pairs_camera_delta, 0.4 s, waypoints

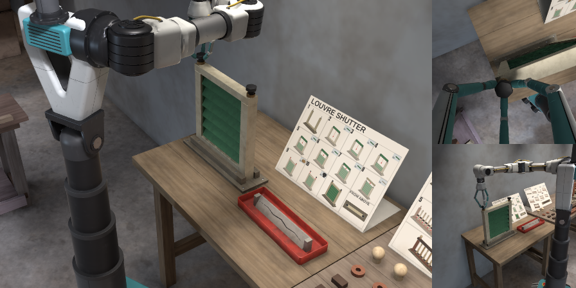R -54 -317 1931, 0 83 56, -28 54 -80, 28, tips 0 -21 199, 18 10 199, -16 10 199. Base. Camera 1206, 0 -83 -56

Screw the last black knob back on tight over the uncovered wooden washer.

position x=+0 y=+0 z=-1 rotation rx=-0.3 ry=+50.0 rz=+33.6 grip=-15 thumb thumb_x=+0 thumb_y=+19 thumb_z=-6 index index_x=-22 index_y=-13 index_z=-9 middle middle_x=+22 middle_y=-14 middle_z=-9 | base forward=+0 left=+0 turn_left=+0.0
